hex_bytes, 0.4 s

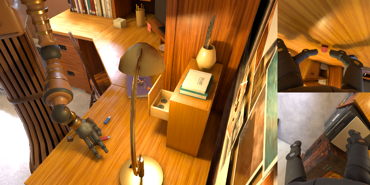R -693 462 159, 0 100 0, 94 0 33, 126, tips 0 -75 145, 23 74 147, 0 74 147, -23 74 147. L -210 802 580, 58 81 6, -26 12 96, 28, tips 0 24 129, 23 -102 129, 0 -22 131, -23 -102 129. Camera 816, -3 67 75, 100 4 0

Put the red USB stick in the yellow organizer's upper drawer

80080080080080080000080080080080080080080080080080080080082F80783A7F67FC7F4C7A800800800800800800800800800800800800
